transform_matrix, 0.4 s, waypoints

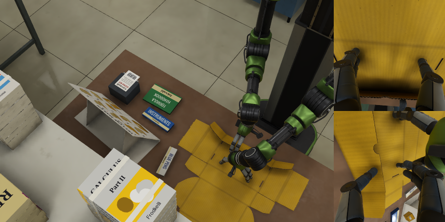R 514 -35 73, 53 4 -85, 84 8 53, 57, tips 0 -36 147, 12 38 147, -12 38 147. L 590 14 17, -4 1 -100, 6 -100 -1, 126, tips 0 74 145, 12 -72 148, -12 -74 147. Base. Camera 1323 248 1730, -40 -34 -85, -61 79 -3
right matrix: -0.088 0.844 0.529 0.514 0.996 0.075 0.045 -0.035 -0.002 0.531 -0.848 0.073; gripper: 0.057; thumb: 0.000 -0.036 0.147; index: 0.012 0.038 0.147; middle: -0.012 0.038 0.147
left matrix: 0.998 0.056 -0.042 0.590 0.057 -0.998 0.009 0.014 -0.041 -0.012 -0.999 0.017; gripper: 0.126; thumb: 0.000 0.074 0.145; index: 0.012 -0.072 0.148; middle: -0.012 -0.074 0.147
base: 0.000 0.000 0.000

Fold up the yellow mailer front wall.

right matrix: -0.059 0.761 0.646 0.464 0.998 0.045 0.038 -0.053 0.000 0.647 -0.762 0.091; gripper: 0.061; thumb: 0.000 -0.041 0.147; index: 0.012 0.039 0.147; middle: -0.012 0.039 0.147
left matrix: 0.997 0.053 -0.051 0.588 0.054 -0.999 0.007 0.015 -0.050 -0.009 -0.999 0.015; gripper: 0.116; thumb: 0.000 0.072 0.147; index: 0.012 -0.066 0.150
